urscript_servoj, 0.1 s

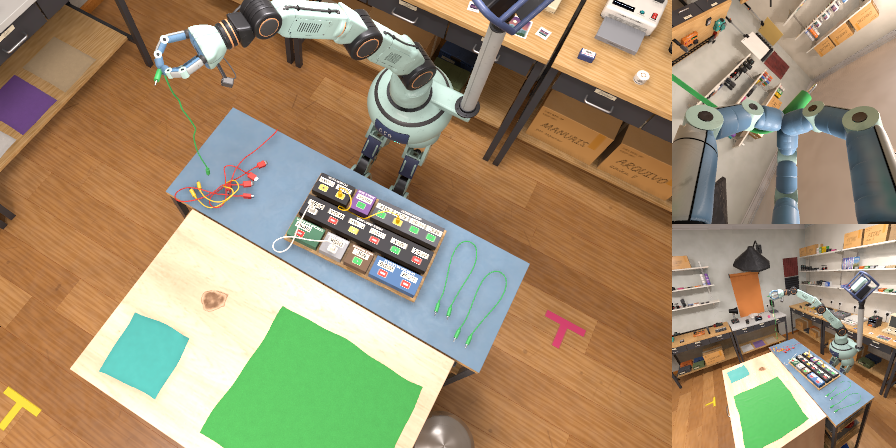R joints 31 26 25 6 37 -15, 656 -341 713, 88 -46 -10, 21 18 96, 0, tips 0 -8 134, 5 3 131, -7 7 135. Torso joints 255. Base. Camera 1095 351 1626, -34 -18 -92, -52 85 2
servoj([0.5333, 0.4591, 0.4301, 0.0963, 0.6488, -0.2642])
rq_move(255)
set_thumb([0.000, -0.008, 0.134])
set_index([0.005, 0.003, 0.131])
set_middle([-0.007, 0.007, 0.135])
set_torso([0.255])
set_base([0.000, 0.000, 0.0000])

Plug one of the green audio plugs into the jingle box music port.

servoj([0.5333, 0.3978, 0.5278, 0.0998, 0.6473, -0.2734])
rq_move(229)
set_thumb([0.000, 0.011, 0.118])
set_index([-0.013, -0.008, 0.113])
set_middle([0.016, -0.009, 0.110])
